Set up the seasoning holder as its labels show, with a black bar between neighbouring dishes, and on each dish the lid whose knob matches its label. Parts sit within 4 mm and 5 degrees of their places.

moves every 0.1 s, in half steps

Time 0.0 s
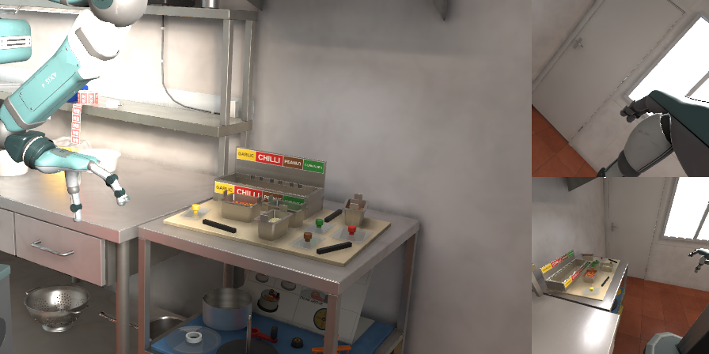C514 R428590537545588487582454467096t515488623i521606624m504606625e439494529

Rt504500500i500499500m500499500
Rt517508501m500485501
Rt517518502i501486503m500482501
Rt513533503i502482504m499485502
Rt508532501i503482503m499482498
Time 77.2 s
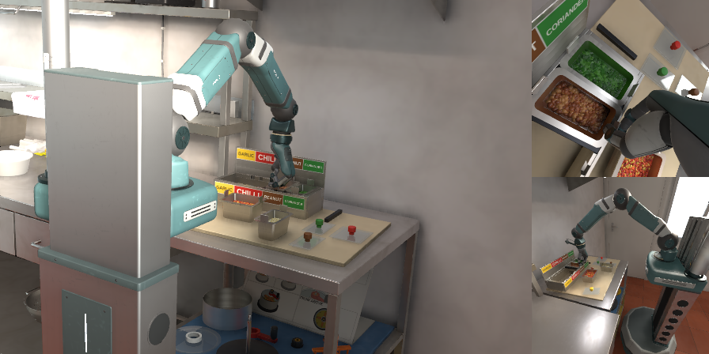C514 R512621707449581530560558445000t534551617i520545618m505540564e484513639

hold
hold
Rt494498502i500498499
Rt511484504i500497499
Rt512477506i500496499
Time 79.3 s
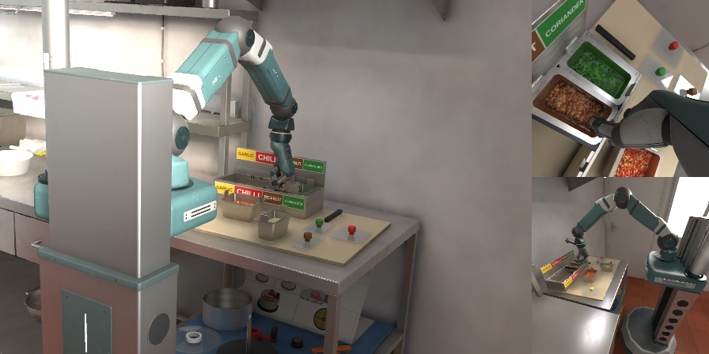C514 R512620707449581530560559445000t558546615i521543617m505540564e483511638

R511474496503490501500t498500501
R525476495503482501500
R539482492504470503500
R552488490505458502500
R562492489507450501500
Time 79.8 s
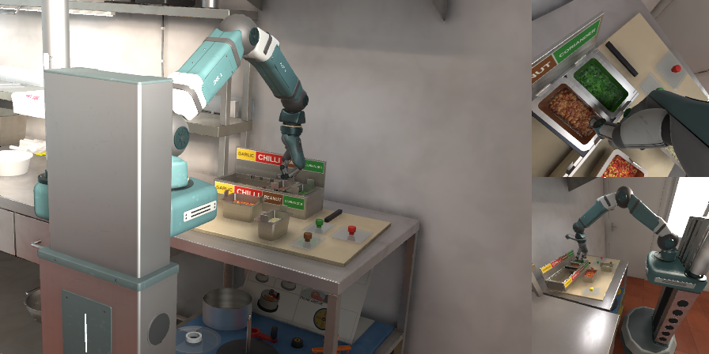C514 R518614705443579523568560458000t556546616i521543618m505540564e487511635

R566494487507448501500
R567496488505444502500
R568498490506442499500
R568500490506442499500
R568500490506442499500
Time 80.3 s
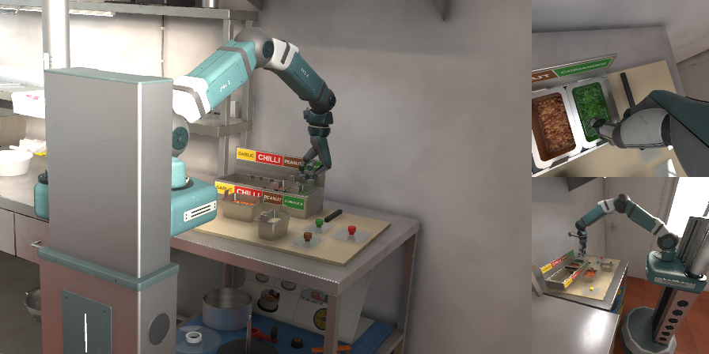C514 R537613700438578493578562505000t556546616i521543618m505540564e496518635

R567502493505442497500
R565506494505442497500
R560520497504442498500
R557536496503446496500
R549556498503452496500
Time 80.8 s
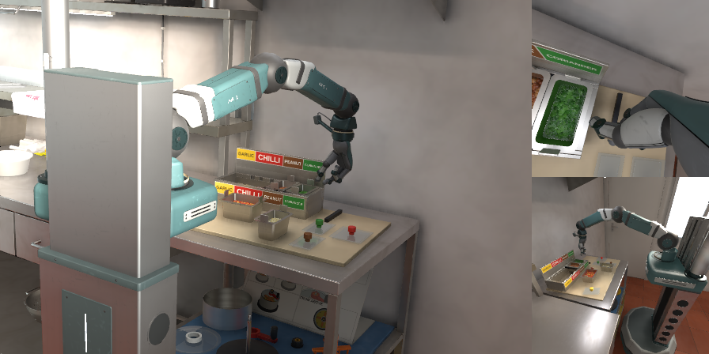C514 R555617698451580466566560546000t556546616i521543618m505540564e505534636

R542568497503460496500
R530568497501468497500
R522558499501478497500
R512540500502488499500
R504522500502494499500
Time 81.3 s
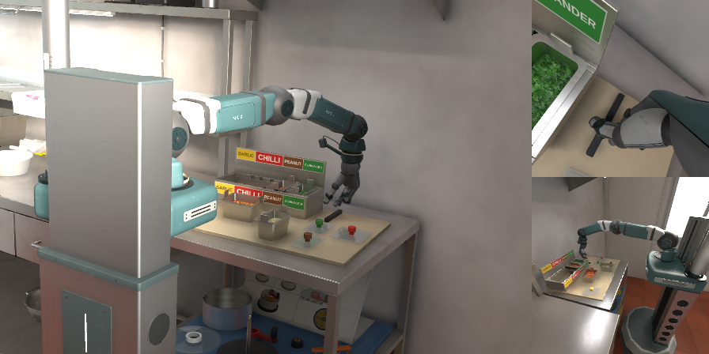C514 R563632697463582455552558562000t556546616i521543618m505540564e510552638

R503508501
R500502500500500500500
hold
R500500500
hold
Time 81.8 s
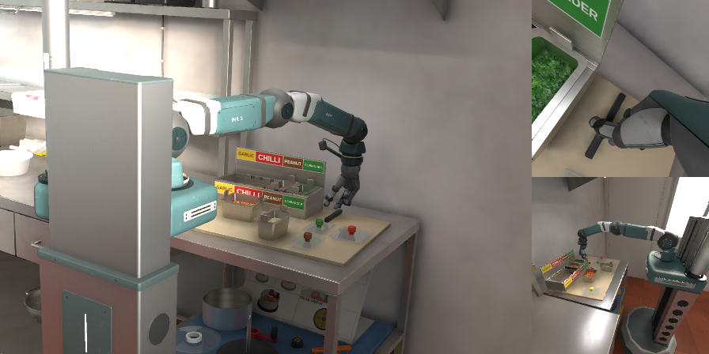C514 R563634697464582455552558563000t556546616i521543618m505540564e510553638

hold
Rt495500501i500504503
Rt499500500
Ri500503503
Rt501500500
Rt501500500
Rt501500500
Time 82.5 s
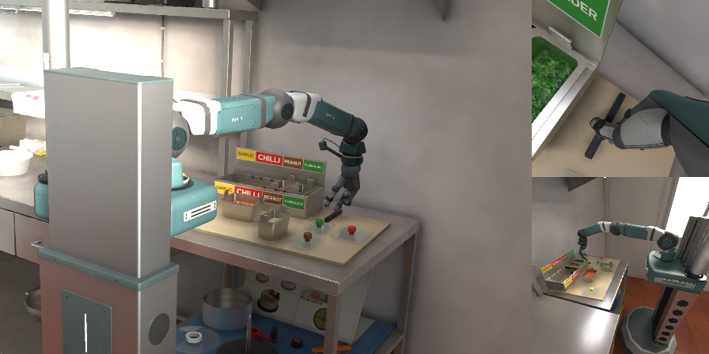C514 R563634697464582455552558563000t554546617i521547621m505540564e510553638

hold
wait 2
R500508500t500497500
R500518500
R500528500t500498500
R499530503t500501500
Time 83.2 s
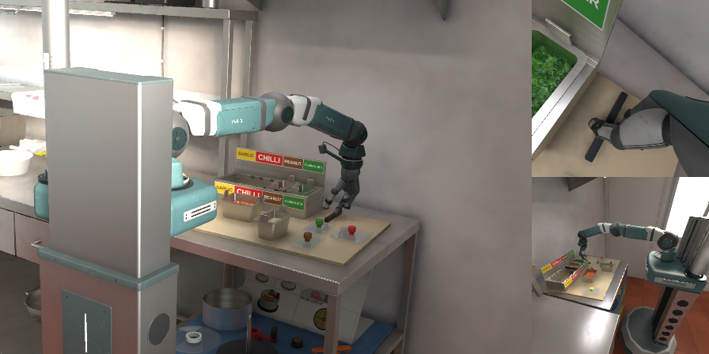C514 R563637697464582455552558563000t555543616i521547621m505540564e510556638

R498526501
R500516500
hold
R500502500
Rt500499500i500502500
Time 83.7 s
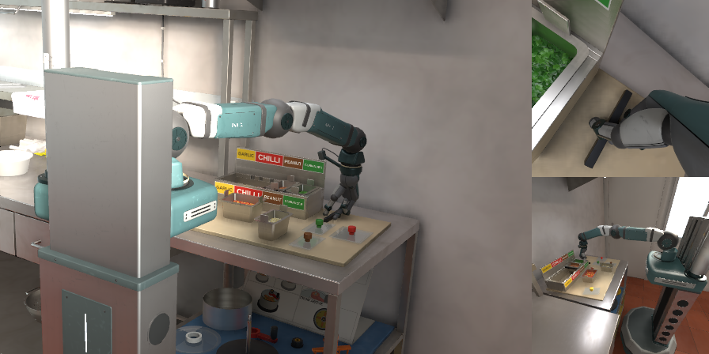C514 R563641697463582455552558563000t555545616i521546620m505540564e510560638

Ri500503501
Rt493505501
Ri500504502
Rt493505501
Rt493502501
Rt493499502
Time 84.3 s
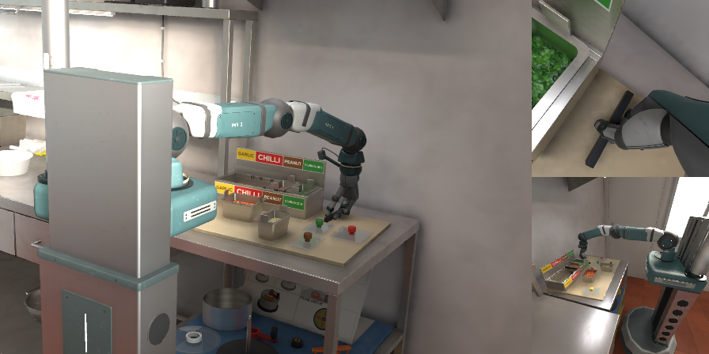C514 R563641697464582455552558563000t548549618i520547621m505540564e510559638

Rt493497502
Rt493498502i501502501
Rt493502500
Rt494507498
Rt494509497i500501501
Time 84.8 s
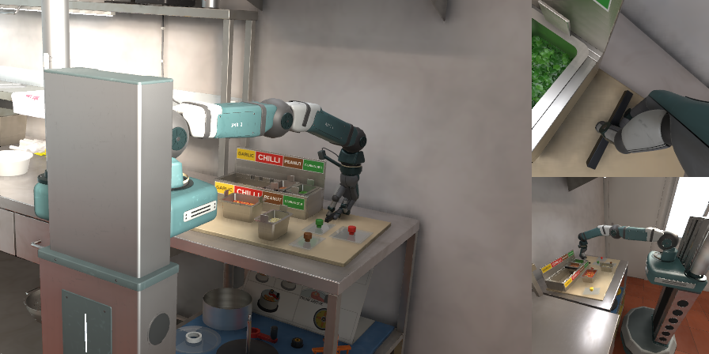C514 R563641697464582455552558563000t544548618i521547621m505540564e510559638

Rt495506498
Rt495505499
hold
hold
R502500499
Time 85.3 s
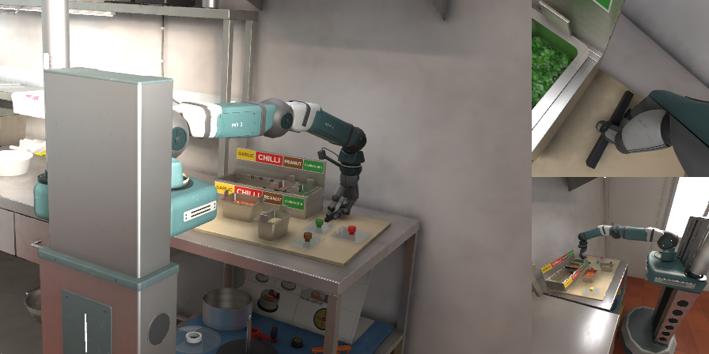C514 R563641697464582455552558563000t545549618i520548622m505540564e510559638

R500494500
R496482500500496500500
R492466502500488500500
R483446502500480500500
R475432505500470500500i500498499
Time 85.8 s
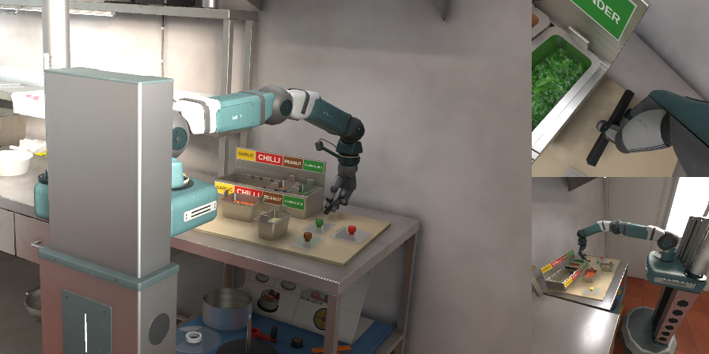C514 R561632698469582452545558568000t544550618i521550623m505540564e509551639

R465416508500460500500
R459408509498454501500
R455408509498450501500
R450416509498446501500
R444432510498440501500
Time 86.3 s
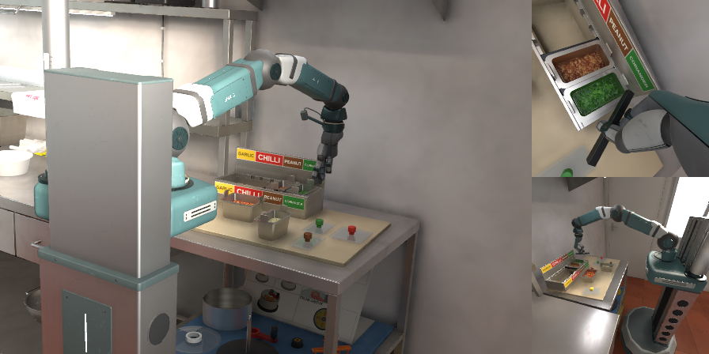C514 R551611699491581443515558580000t544550618i521550623m505540564e501530639

R437450510496434502500
R428470510496426502500
R423486513498420501500
R422496520498416501500
R424500528498416501500
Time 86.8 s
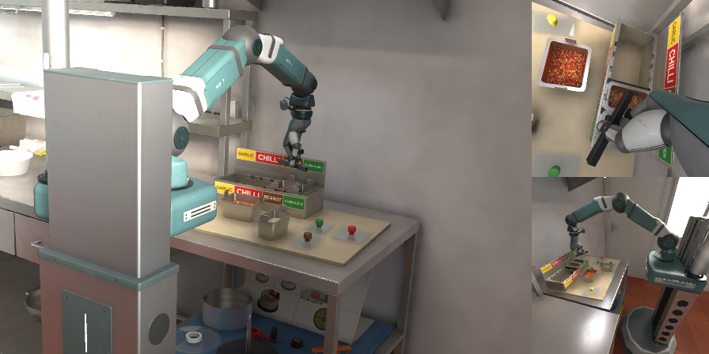C514 R534603703531580449460560569000t544550618i521550623m505540564e488517639

R428502540496416502500
R432500547496416502500
R436506554498414501500
R436512558498414501500
R436520558498418501500
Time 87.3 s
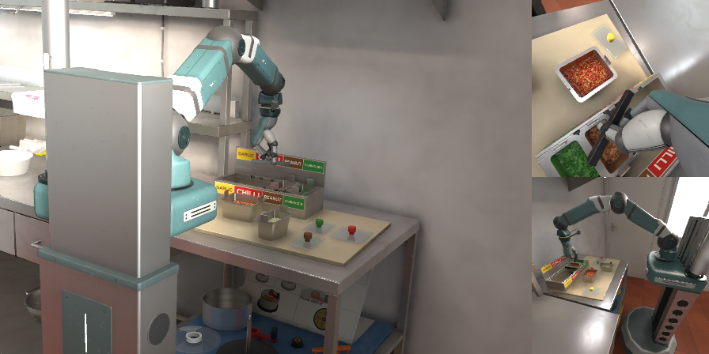C514 R515605719559580489421560512000t544550618i521550623m505540564e478518645

R438528557499418503500
R441534558499418503500
R440540556499418503500
R443542554499422503500
R447540550499428503500
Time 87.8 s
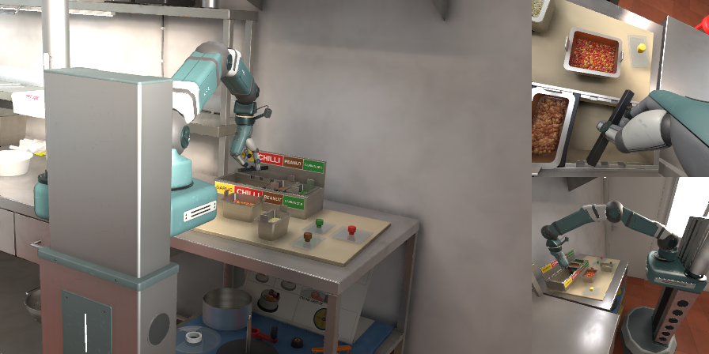C514 R498615736550581530433558454000t544550618i521550623m505540564e470528653

R456536540499440503500
R465528528501454502500
R478520519501470502500
R490510510501484502500
R497506504
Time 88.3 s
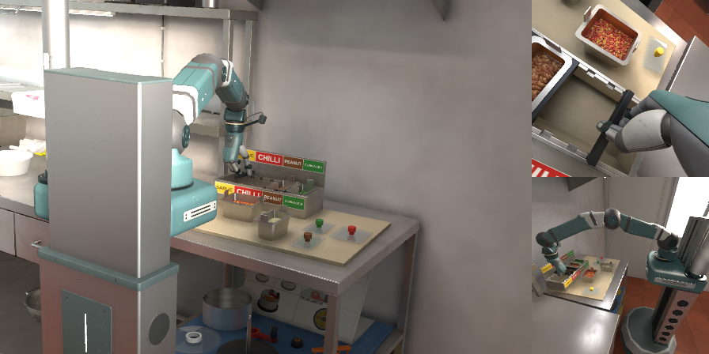C514 R491621742537582544449557436000t544550618i521550623m505540564e467536657

hold
R499500498500500500500
hold
hold
R502502499504500500500
R504506498506502499500
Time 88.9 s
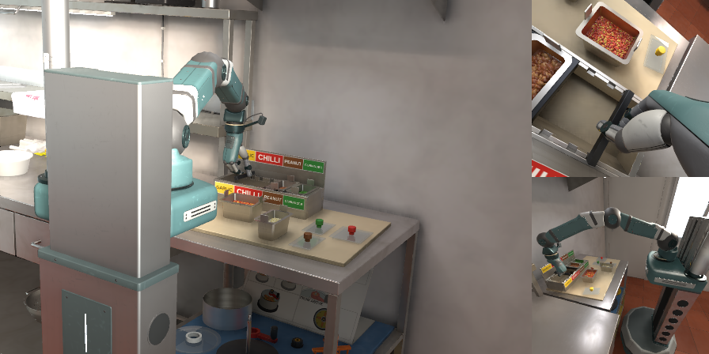C514 R491622742537581545450559437000t544550618i521550623m505540564e466535657

R502508499
R500508500502500499500
R496506500
R494502501
hold
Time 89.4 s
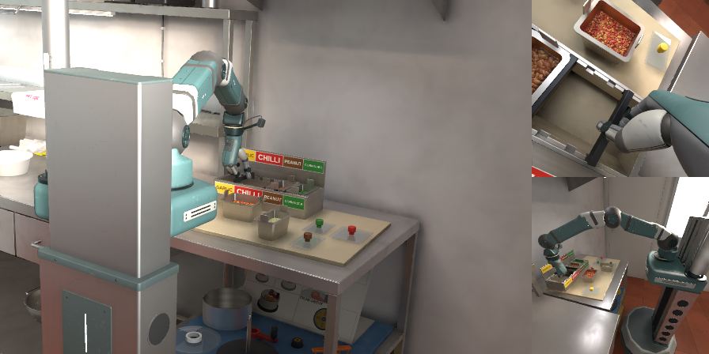C514 R490623742538580546450560438000t544550618i521550623m505540564e466534656

R497502499
R500502496
R502502495
R503502496
R504500498
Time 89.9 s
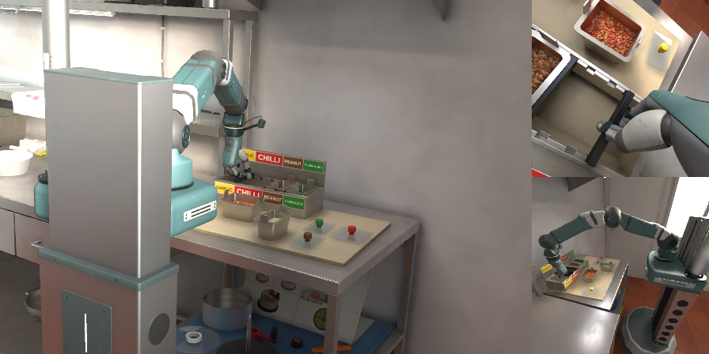C514 R491624742538580546450560438000t544549618i521549622m505540564e466533656

R504500500
R505502504
R501502506
R498502505
R497502504
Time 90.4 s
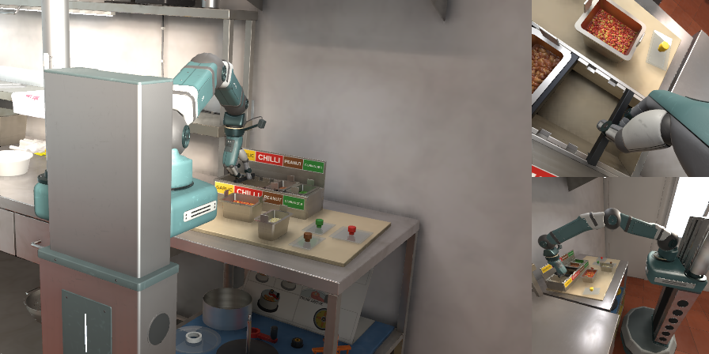C514 R491624743538580546449560438000t544550617i521551623m505540564e466535657

R498504501
R499508498
R499508498
R499506498
hold
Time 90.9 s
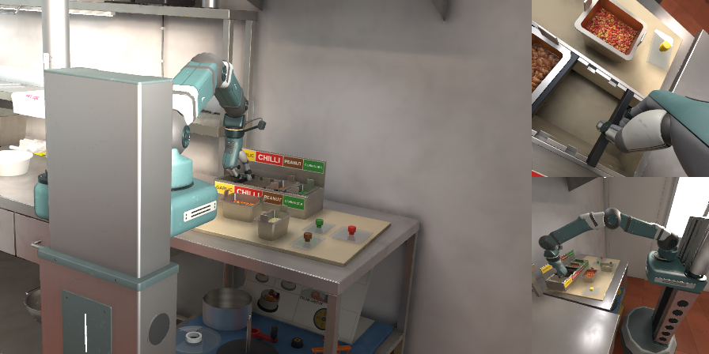C514 R491625742538580546450560438000t544550618i521549622m505540564e466535657

hold
hold
Rt504491502i500499500
Rt504490503i500499500
Rt504490503i500501500
Rt504493501i500501500
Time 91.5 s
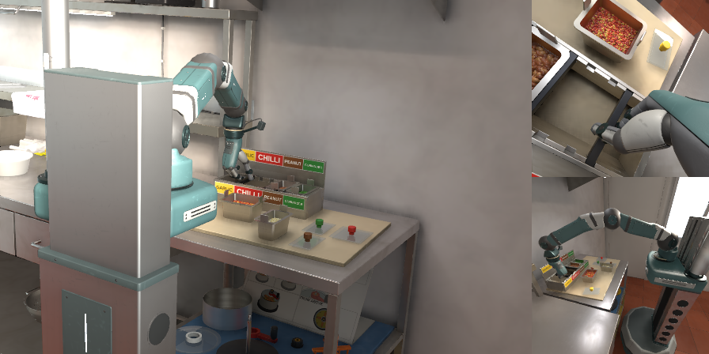C514 R491626742538580546450560438000t548542620i521548622m505540564e466535657

Rt501501499
Rt500504499
Rt500506498
hold
Rt501502499
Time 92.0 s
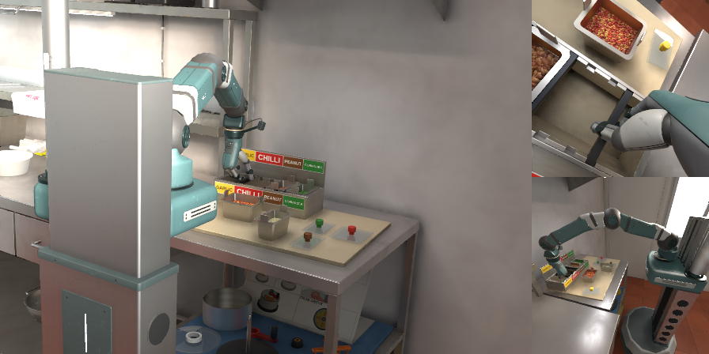C514 R491625742538580546450560438000t550544618i521549622m505540564e466535657

hold
Rt501500500
hold
Rt508501497
hold
R498496501
R498492501
R498486501t499500500
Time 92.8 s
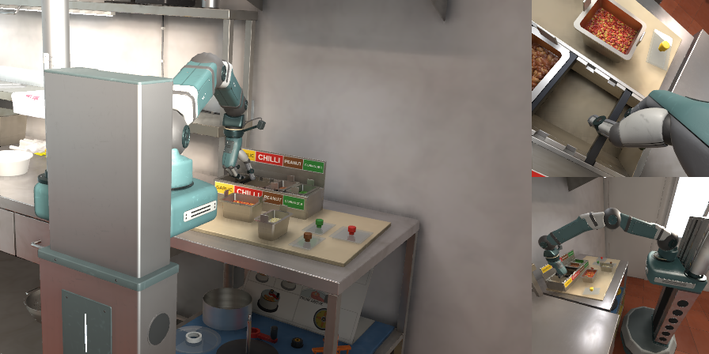C514 R491625743538580546450560438000t558545615i521549622m505540564e466535657

R499480498500504500500t498500501
R502476495500512500500t498500501
R506480485500526500500t498500501
R511484478500542500500
R515490469500556500500
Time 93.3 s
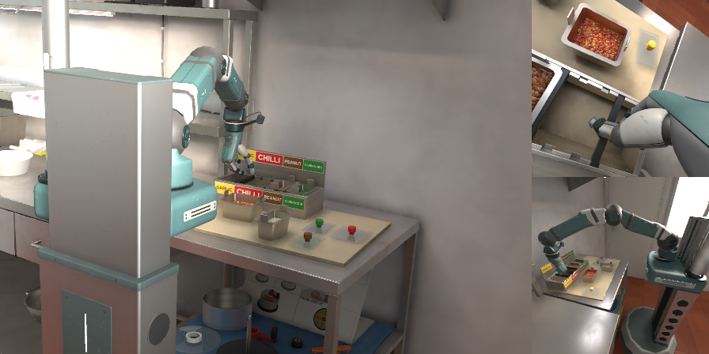C514 R492620740546580539439560448000t556545616i521549622m505540564e466531655

R518494463500568500500
R521498459500574500500
R521498456500574500500
R523500455500576500500
R522498453500578500500
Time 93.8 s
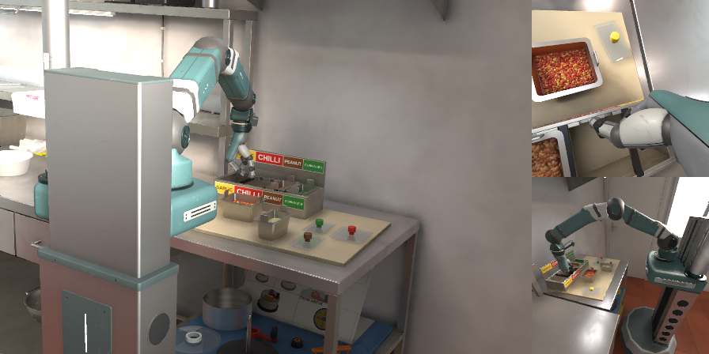C514 R497619729560580506421560491000t555545617i521549622m505540564e469524652

R522498453500578500500
R521498452500578500500
R522498449500580500500
R521498447500580500500
R521498447500580500500
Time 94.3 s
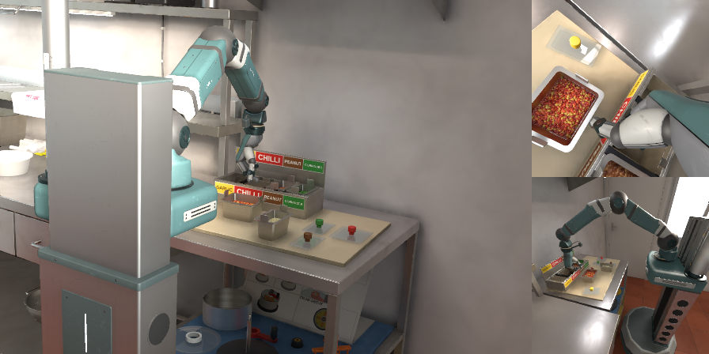C514 R503618712546580461439560552000t555545617i521549622m505540564e474517646

R520498445500580500500
R519498444500582500500
R516498443500582500500
R515498444500582500500
R515498444500582500500
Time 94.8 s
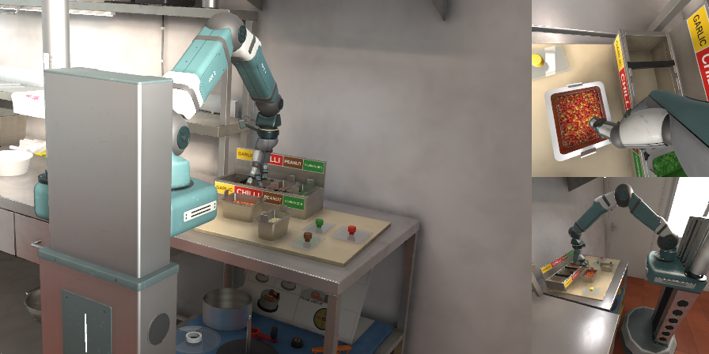C514 R506618698511580441485560579000t555545617i521549622m505540564e479509638

R513500445500580500500
R510502449500574500500
R506504458500560500500
R503506469498544501500
R502506483498526501500
